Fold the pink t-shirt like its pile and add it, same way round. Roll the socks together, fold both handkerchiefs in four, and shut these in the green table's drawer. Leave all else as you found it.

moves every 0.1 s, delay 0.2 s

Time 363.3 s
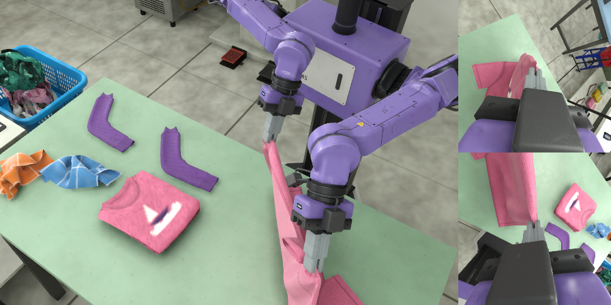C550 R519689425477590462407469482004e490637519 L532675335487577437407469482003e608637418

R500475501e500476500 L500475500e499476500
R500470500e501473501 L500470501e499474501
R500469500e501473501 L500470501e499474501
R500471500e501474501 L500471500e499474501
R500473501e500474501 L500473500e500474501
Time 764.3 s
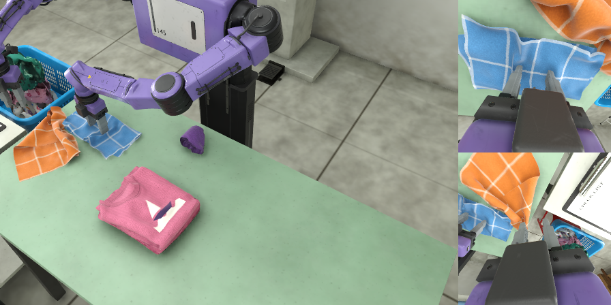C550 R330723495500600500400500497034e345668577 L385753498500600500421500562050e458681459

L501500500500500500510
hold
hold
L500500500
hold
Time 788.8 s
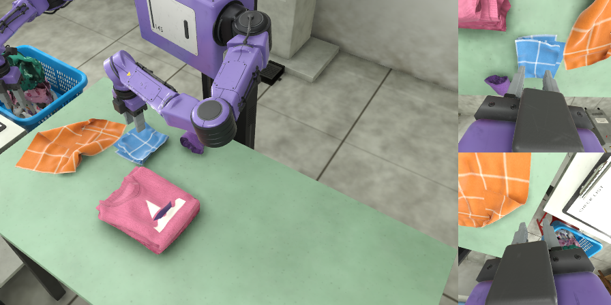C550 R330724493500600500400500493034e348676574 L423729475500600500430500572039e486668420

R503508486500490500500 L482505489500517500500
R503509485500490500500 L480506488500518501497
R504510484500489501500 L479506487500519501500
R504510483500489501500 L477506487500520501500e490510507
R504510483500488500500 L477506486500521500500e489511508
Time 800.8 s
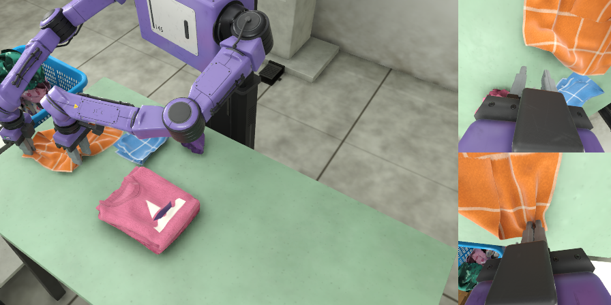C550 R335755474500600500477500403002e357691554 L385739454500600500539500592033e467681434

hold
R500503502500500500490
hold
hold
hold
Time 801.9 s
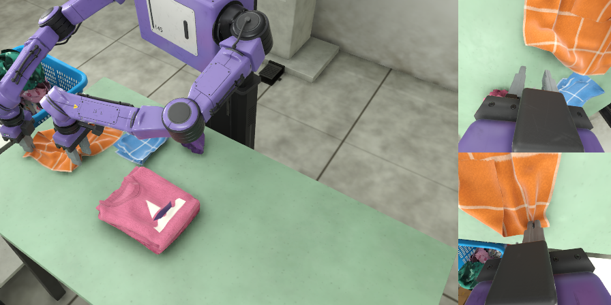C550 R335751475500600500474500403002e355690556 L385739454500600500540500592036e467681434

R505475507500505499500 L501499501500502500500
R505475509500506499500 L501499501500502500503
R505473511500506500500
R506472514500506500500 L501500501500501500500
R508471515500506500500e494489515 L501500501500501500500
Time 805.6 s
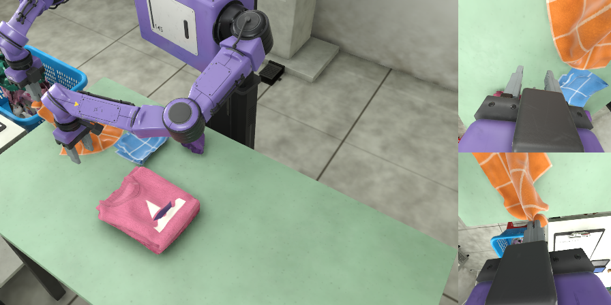C550 R345721497500600500450500413002e349674580 L385738456500600500551500586046e467681434

R488522496500499501500 L492501506500516500500e492503508
R489520497 L491501507500519500500e491504510
R489518497500498500500 L490501507499520500500e491503510
R491515498 L490501508499521500500e490501510
R493512498 L490501507500521500497e490501510
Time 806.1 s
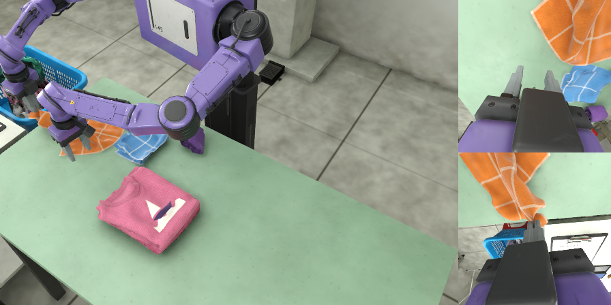C550 R340731495500600500452500412002e350679578 L382738458500600500571500570046e463682438

R496507499 L490501507500521500500e491501510
L490501507500519501500e491502510
R500501500 L491501507500517501500
L492501506500515501500
L496501504500510500500
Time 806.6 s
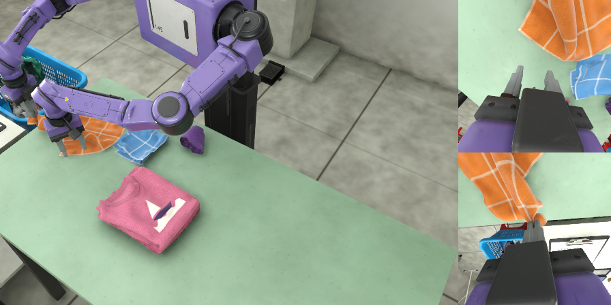C550 R338734495500600500453500412002e350681578 L377739462500600500589500545043e459682443

L498500501
hold
hold
hold
hold
hold
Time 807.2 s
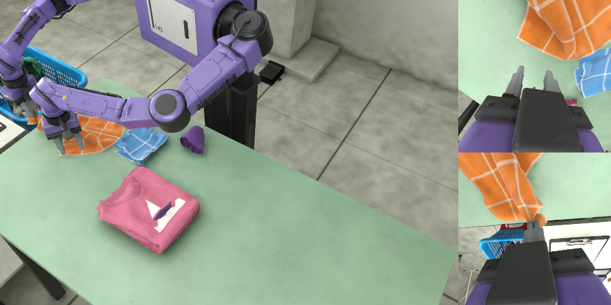C550 R338734495500600500453500412002e350681578 L376739462500600500593500537043e458682444

hold
L499503505500503500500
L497506509500506500500
L496509514500509500500
L495510516500510500500
L495512517500511500500e493507514
L495513517500511500503e493508515
L495513517500511500500
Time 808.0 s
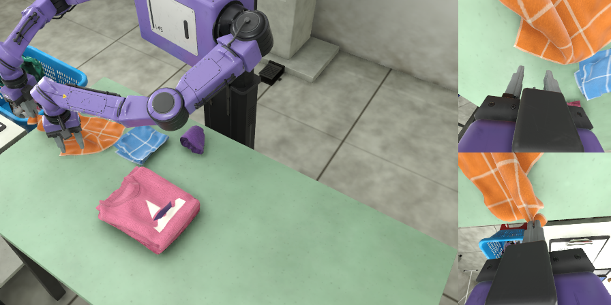C550 R338734495500600500453500412002e350681578 L374742467500600500596500527043e455683448

L495513515500510500500
L496513511500508500500
L497512508500505500500
L499511504
L500510502500501500500
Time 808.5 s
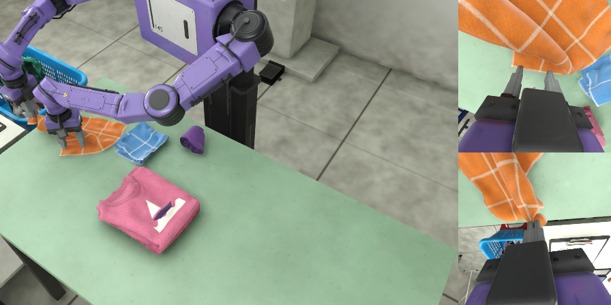C550 R338734495500600500453500412002e350681578 L372748474501600500599499511046e453686454

L500511500
L500511500
L500510500
L500509500
L500507500
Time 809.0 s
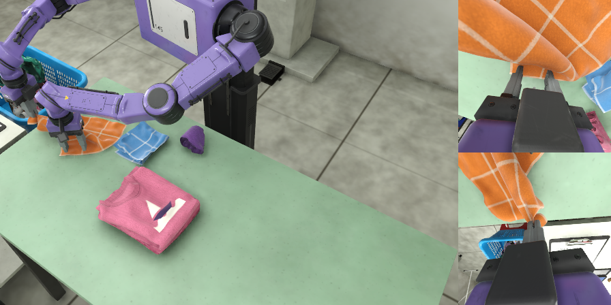C550 R338734495500600500453500412002e350681578 L372753475501600500599499510046e452687455

L501505499
L501504499500500500497e501505502
hold
hold
hold
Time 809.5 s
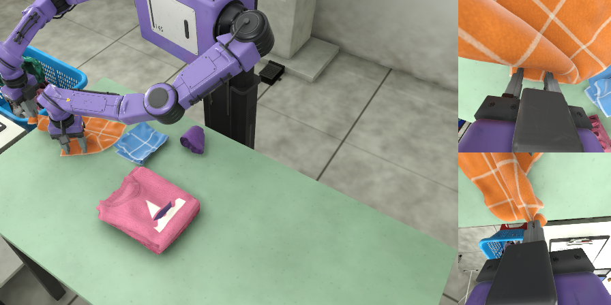C550 R338734495500600500453500412002e350681578 L372755475500600500600500510043e453688456

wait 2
L502504500500500499497
L503504500500500499490
L504504500
L505504500500500499497
L506504500
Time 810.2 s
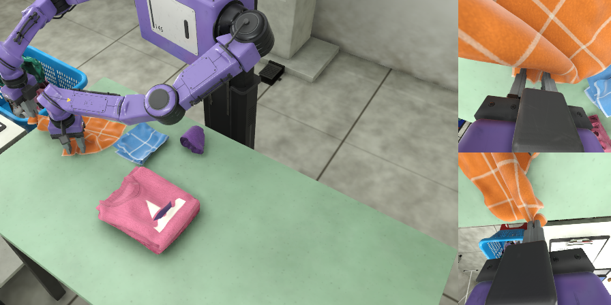C550 R338734495500600500453500412002e350681578 L372755475500600500600500510034e453688456

L506504500501500499494
L506504500
L506504500501500499495
L506504500
L506504500500500499495
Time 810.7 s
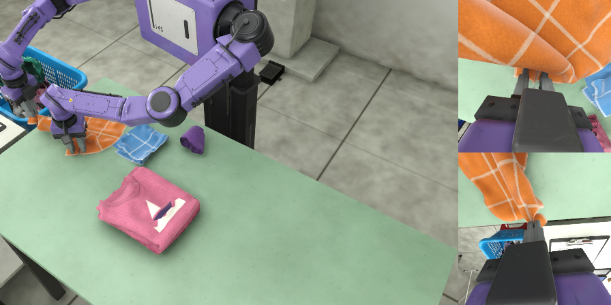C550 R338734495500600500453500412002e350681578 L374755475500600500600500510020e455689454

L506504500
L505504500500499499495
L505504500
L505504500500500499497
L505504500
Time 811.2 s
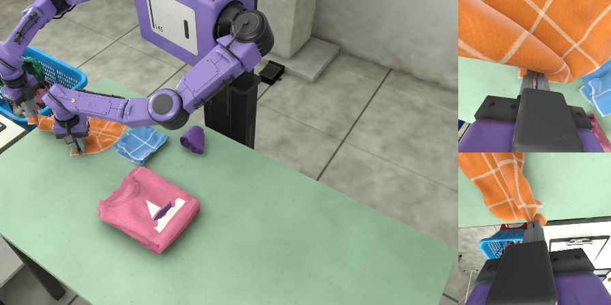C550 R338734495500600500453500412002e350681578 L376755475500600500599500510011e456689452

L504504500500500499495
hold
hold
L502504499
hold
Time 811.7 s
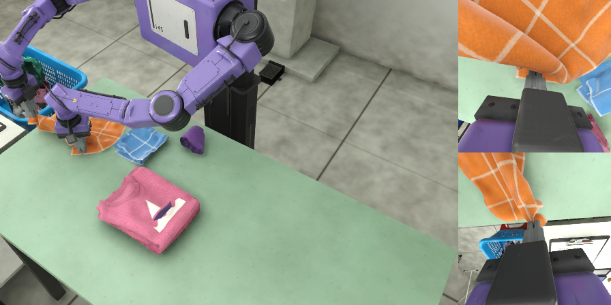C550 R338734495500600500453500412002e350681578 L377755475501600500599499510002e456689451

hold
L502499498501497500500
L503494497500494500500
R499501500500501500500 L503488496500491500500
L502483496500490500500e503496493
R499501501500502500500 L502482495500488500500e503496493
R500502501500502500500 L503484495500487500500e503496493
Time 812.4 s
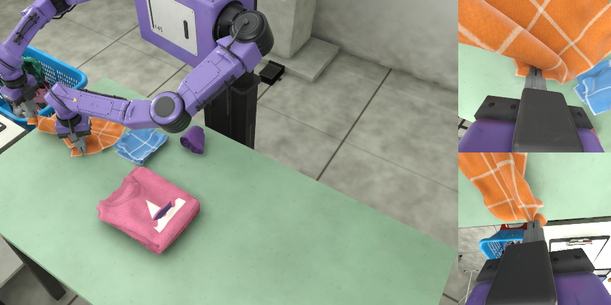C550 R338734495500600500452500412002e350681578 L378752474500600500598500519002e457688449

R499502500500502500500 L504486495500485500500e504495492
R500502500500502500500 L504488494500484500500
R499502500500502500500 L504489494500483500500
R500502501500502500500 L505490493500481500500
R499502501500502500500 L506490493500480500500e505496491
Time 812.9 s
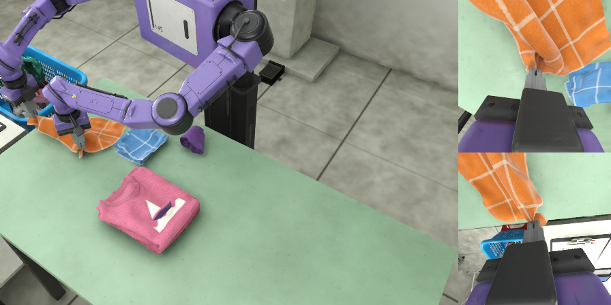C550 R338735495500600500449500414002e351681578 L379745472500600500591500541002e459686445

R499502501500502500500 L507490493500479500500e506497491
R499502501500502500500 L507491493501479500500e506497491
L506492494501479500500e505496492
R499501501500502500500 L506493494500481499500
L506494494500482499500
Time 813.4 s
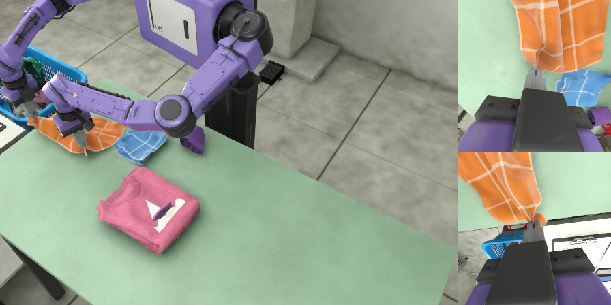C550 R337736495500600500447500415002e351681578 L382741468499600500573500568002e462684441

R499501500 L505496495500484500500
R500501500500501501500 L504497495500486500500
hold
hold
hold
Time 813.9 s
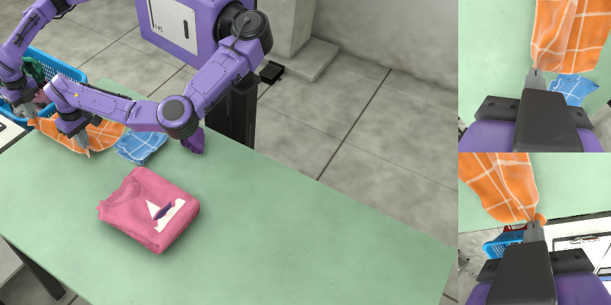C550 R337736496500600500445500416002e351681578 L384739466500600500555500583002e463682438

hold
hold
hold
B498500500
L501500500500499500500 B495500500
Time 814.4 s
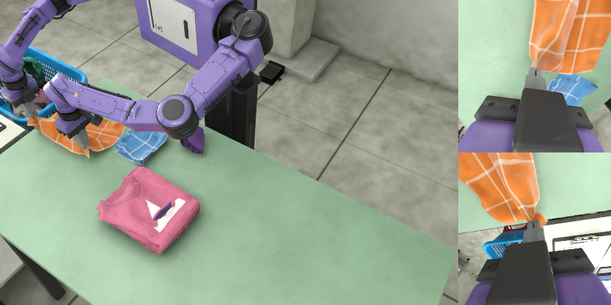C550 R337736496500600500445500416002e351681578 L384739466500600500555500583002e463682438

B493500500
L501499501 B491500500
B490500500
B490500500
B491500500
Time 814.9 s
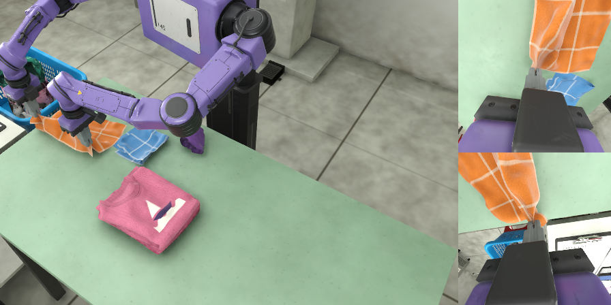C550 R339736498500600500445500416002e353681581 L386739469500600500554500584002e466682441

B493500500
B494500500
hold
hold
B499500500
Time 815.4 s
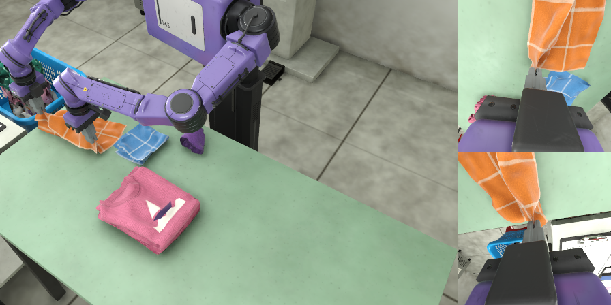C550 R342736501500600500445500416002e356681584 L389739472500600500555500584002e468682443

hold
B498500500
B497500500
B496500500
B496500500
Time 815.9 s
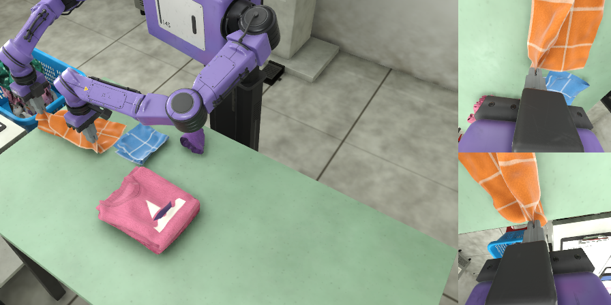C550 R342736502500600500445500416002e356681584 L389739472500600500555500584002e469682444

B496500500
B496500500
B495500500
B495500500
B494500500
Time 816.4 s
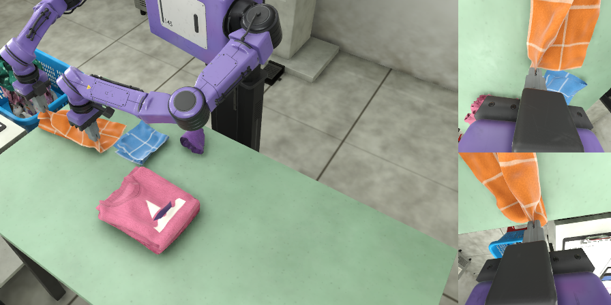C550 R344736503500600500445500416002e358681586 L391739474500600500555500584002e470682446

B495500501
B495500501
B495500500
B495500500
B496500500
